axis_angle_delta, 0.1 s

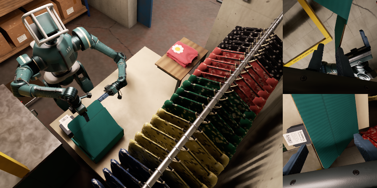R 569 -135 376, 10 1 -99, 99 9 10, 95. L 511 23 304, 9 -100 -1, 67 6 74, 26. Base. Camera 1206 -268 1501, -39 37 -84, 66 75 3

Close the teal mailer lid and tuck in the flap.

right position: 0.0 0.0 0.0; rotation: 0.18 -0.49 -0.86 0.1
left position: 0.3 0.3 0.2; rotation: -0.27 0.80 0.53 1.9
base: 0.0 0.0 0.0
